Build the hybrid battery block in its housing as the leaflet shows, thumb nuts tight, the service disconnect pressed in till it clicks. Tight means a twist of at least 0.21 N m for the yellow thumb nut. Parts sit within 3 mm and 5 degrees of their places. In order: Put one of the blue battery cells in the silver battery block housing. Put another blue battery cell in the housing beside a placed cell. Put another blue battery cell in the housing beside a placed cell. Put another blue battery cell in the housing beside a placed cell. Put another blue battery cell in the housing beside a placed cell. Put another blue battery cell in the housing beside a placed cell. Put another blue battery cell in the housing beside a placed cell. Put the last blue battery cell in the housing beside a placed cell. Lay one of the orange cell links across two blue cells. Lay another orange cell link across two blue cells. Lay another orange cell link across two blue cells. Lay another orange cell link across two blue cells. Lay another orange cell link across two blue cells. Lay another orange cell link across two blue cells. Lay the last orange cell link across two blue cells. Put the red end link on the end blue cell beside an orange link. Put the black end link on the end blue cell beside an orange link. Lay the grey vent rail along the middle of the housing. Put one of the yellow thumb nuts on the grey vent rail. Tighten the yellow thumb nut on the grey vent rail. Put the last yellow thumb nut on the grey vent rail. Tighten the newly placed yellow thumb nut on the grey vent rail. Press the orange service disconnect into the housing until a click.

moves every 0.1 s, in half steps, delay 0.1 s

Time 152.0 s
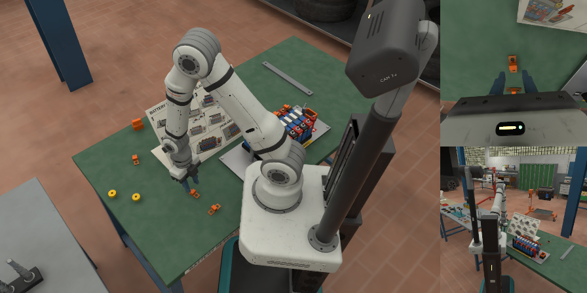C550 R474770428517598487560500580036e488623426

R500514500
R500530498
R500542498
R500544498
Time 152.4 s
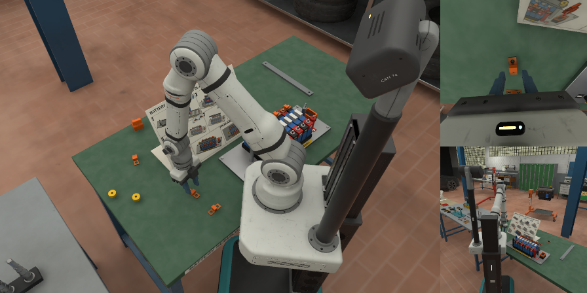C550 R473775428517598487560500580036e484627427

R502534500
R502520500
R500508500
hold
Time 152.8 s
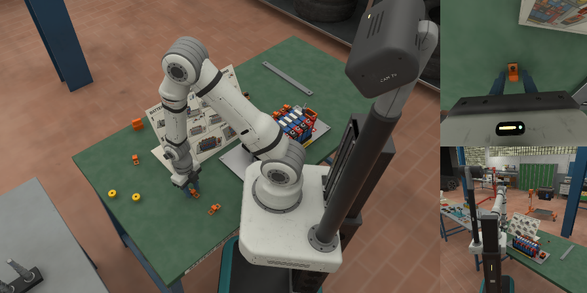C550 R474780428516598487560500580036e480630429

R500500500
R500500500500500500474
hold
hold
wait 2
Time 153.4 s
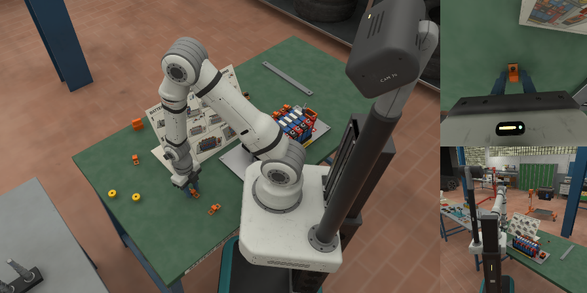C550 R473780428516598487560500580028e480631429

hold
hold
hold
R500484500
R502466502500502500500
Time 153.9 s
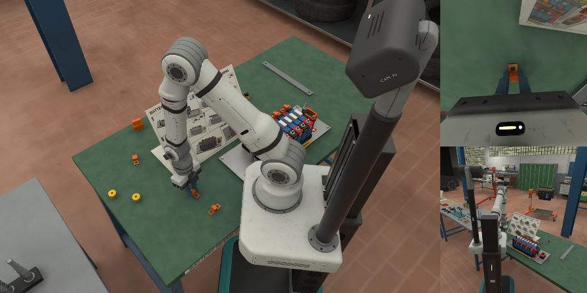C550 R473780428516598487560500580019e480631429

R507440513502506500500
R513422526502512502500
R524418550504524501500
R538424570504536501500
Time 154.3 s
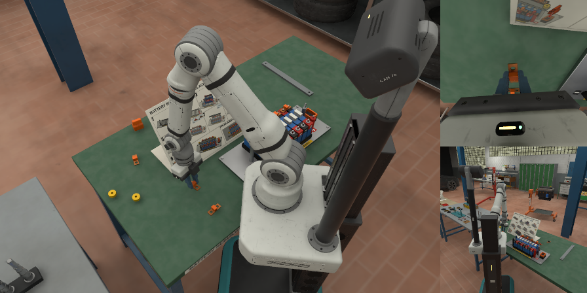C550 R475767431515598488565500576019e489622427

R551432592504546501500
R559436602507554503500
R569444602507558503500
R576452597506560501500
